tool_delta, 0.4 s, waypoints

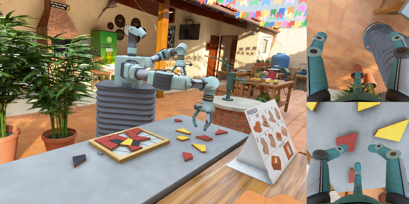R 301 392 1132, -8 100 -3, -11 2 99, 54, tips 0 -35 147, 30 18 147, -30 17 147. L 232 201 1818, 0 100 0, 19 0 -98, 142, tips 0 82 147, 71 -41 147, -71 -41 147. Base. Camera 454, 1 23 97, 100 -6 0

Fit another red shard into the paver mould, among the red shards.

R357563501498491489501t500500500i500500500m500500500 L500499500500500500500 B500500500
